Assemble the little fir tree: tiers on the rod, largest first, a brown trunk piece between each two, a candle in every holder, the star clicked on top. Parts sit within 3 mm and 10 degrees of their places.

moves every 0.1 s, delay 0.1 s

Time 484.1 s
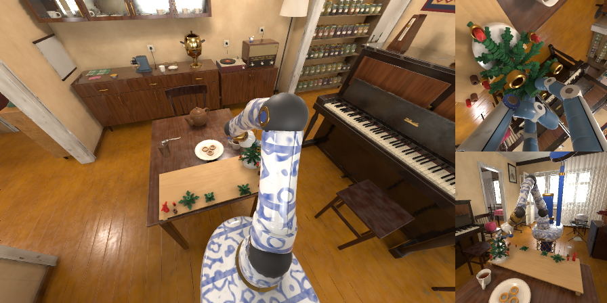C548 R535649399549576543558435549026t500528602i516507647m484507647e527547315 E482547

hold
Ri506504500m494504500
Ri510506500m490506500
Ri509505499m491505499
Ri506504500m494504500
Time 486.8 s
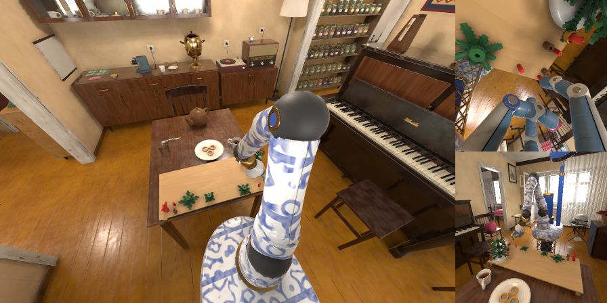C548 R540667355542590513586456527036t500528602i521512646m478512647e528541304 E482547

R501516498
R500507499
hold
hold
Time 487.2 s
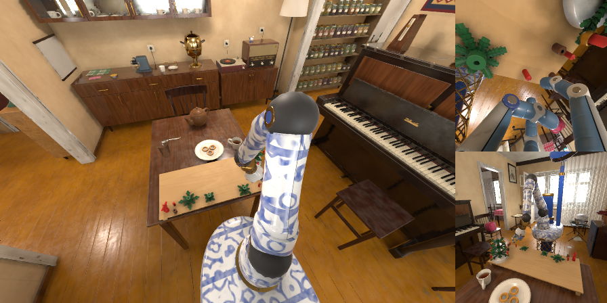C548 R540673354541590512587457526036t500528602i521512646m478512647e529544310 E482547

R500500500
R500501500
R500505500
R500510501
R500516501500501500500
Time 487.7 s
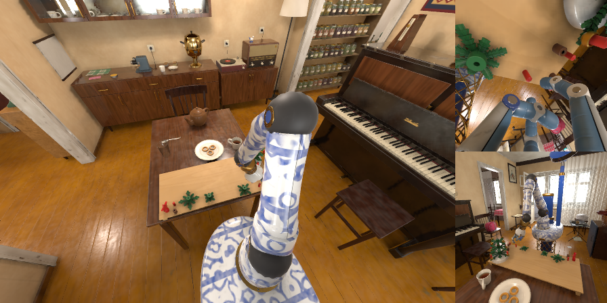C548 R540674354541590512587457526036t500528602i521512646m478512647e529545311 E482547

R500520500
R500517500
R500511500
hold
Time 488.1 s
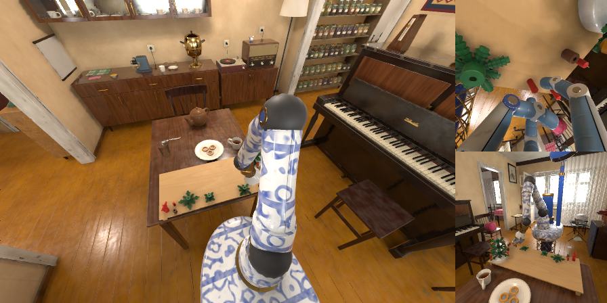C548 R540681354541590511587457525036t500528602i521512646m478512647e528549318 E482547

R500501500
hold
hold
Ri491495500m508495500
Ri492495501m509495501
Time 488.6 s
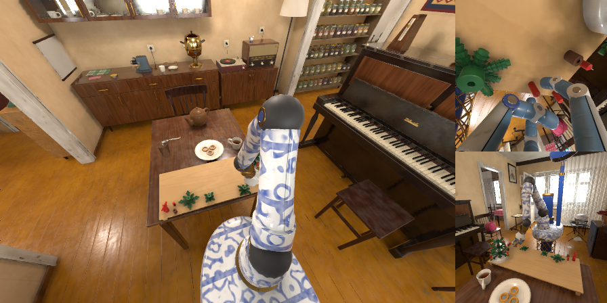C548 R540682354541590511587457525035t500528602i521512647m479512647e528550319 E482547

Ri491495500m509495500
Ri494497499m507496499
Ri496498499m504498499
Ri495498499m505498499
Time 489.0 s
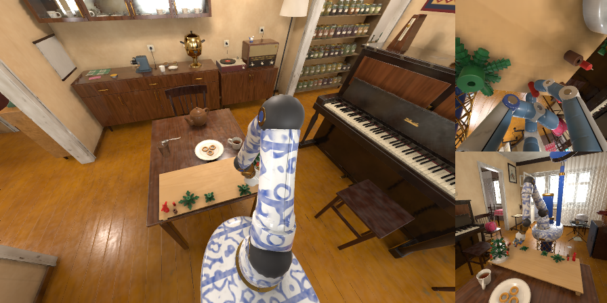C548 R540682354541590511587457525022t500528602i513507647m487507647e528550319 E482547

Ri493497499m507497498
Ri491497498m508497497
Ri490497496m510496495
Ri488497494m511497494
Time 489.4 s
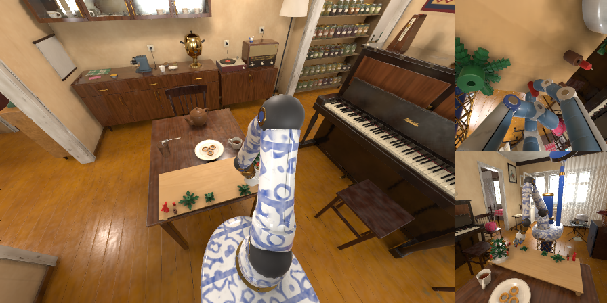C548 R540682354541590512587457525020t500528602i512506648m488506648e528550319 E482547

Ri488498493m512497493
hold
R500499500
R500494500
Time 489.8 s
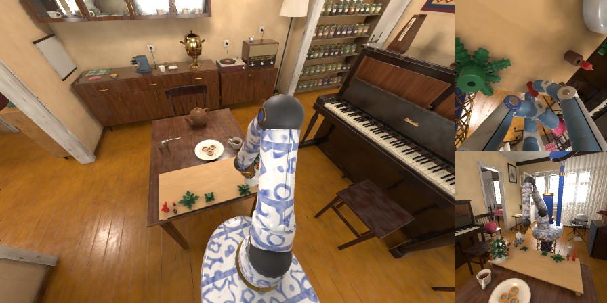C548 R540682354541590511587457525019t500528602i511505647m489504646e528550319 E482547

R500488501
R498478505500499500500
R496469511500498500500
R491463520500496501500e506487478
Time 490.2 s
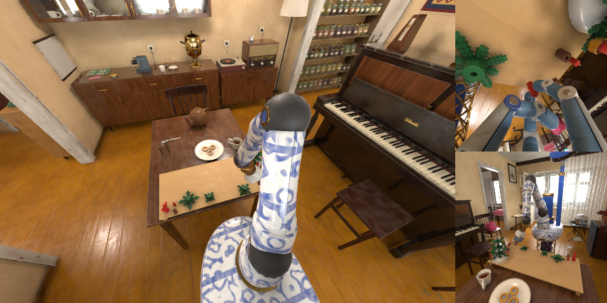C548 R540675356541590512587457526019t500528602i511505647m489504646e528547315 E482547

R487460529500494500500e505491482
R486460535500493500500
R484462538499492500500
R484463539500492500500
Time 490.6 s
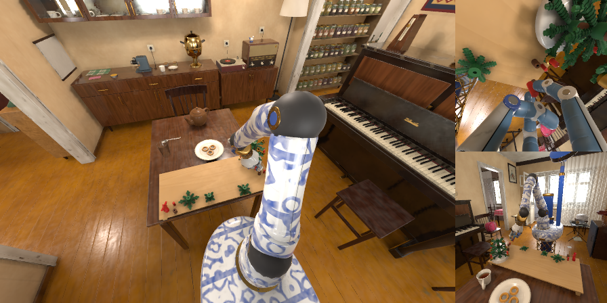C548 R534658369539591516584458534019t500528602i512505647m489504646e529542307 E482547

R483464540500492500500
R483465539500492500500
R484468538500493500500
R486474533501494500500
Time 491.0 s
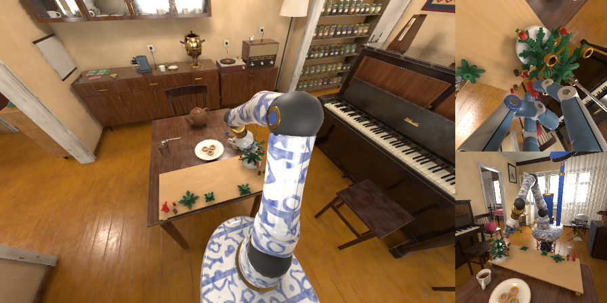C548 R527643386537591519580458544019t500528602i512505647m489504646e529543308 E482547

R489481526501496500500
R493491517
R496498510e503504508
R499501504
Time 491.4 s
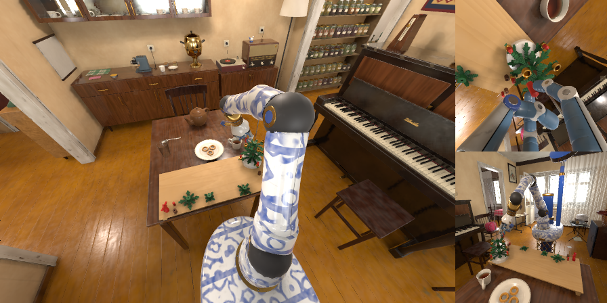C548 R523636396536591521577458548019t500528602i512505647m489504646e529546313 E482547

R501501501501499500500
hold
hold
R501504500
